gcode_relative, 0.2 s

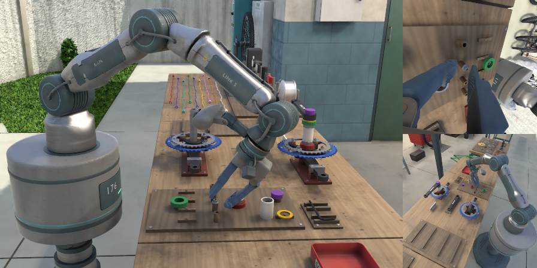R 550 -201 48, -56 2 -83, -83 3 56, 27. Base. Camera 756 -1114 513, -25 92 -32, 97 26 0

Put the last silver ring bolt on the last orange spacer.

G91 G1 X-2.1 Y0.5 Z-3.5 A0.0 B0.0 C0.0 S20.5
